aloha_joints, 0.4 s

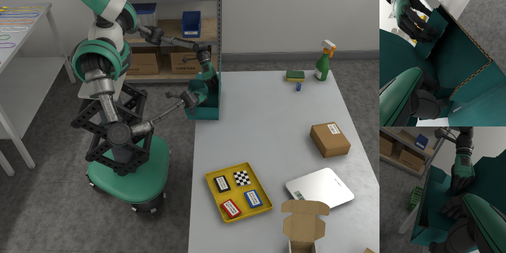R joints 28 47 -32 111 82 -62 -40, 435 -103 811, 0 20 -98, 30 94 19, 62, tips 15 10 125, 21 86 126, 4 87 126, -12 89 122, -27 87 109. L joints 38 36 -40 100 65 -61 -60, 518 86 786, 37 0 -93, -3 100 -1, 0, tips 17 -44 122, 16 -55 126, 6 -45 62, -10 -43 56, -22 -42 51. Torso joints 225. Base. Camera 534 -1372 1917, -8 71 -70, 100 5 -6
[0.658, 0.636, -0.705, 1.749, 1.127, -1.057, -1.046, 0.00, 0.017, -0.044, 0.122, 0.016, -0.055, 0.126, 0.006, -0.045, 0.062, -0.010, -0.043, 0.056, -0.022, -0.042, 0.051, 0.485, 0.814, -0.559, 1.930, 1.430, -1.083, -0.700, 0.64, 0.015, 0.010, 0.125, 0.021, 0.086, 0.126, 0.004, 0.087, 0.126, -0.012, 0.089, 0.122, -0.027, 0.087, 0.109, 0.225, 0.000, 0.000, 0.000]

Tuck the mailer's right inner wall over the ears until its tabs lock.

[0.653, 0.621, -0.724, 1.701, 1.127, -1.053, -1.072, 0.00, 0.021, -0.078, 0.102, 0.025, -0.016, 0.102, 0.006, -0.045, 0.062, -0.010, -0.043, 0.056, -0.022, -0.042, 0.051, 0.613, 0.734, -0.627, 1.792, 1.467, -1.210, -0.901, 0.55, 0.015, 0.016, 0.125, 0.021, 0.080, 0.126, 0.004, 0.085, 0.125, -0.012, 0.080, 0.122, -0.028, 0.082, 0.109, 0.224, 0.000, 0.000, 0.000]
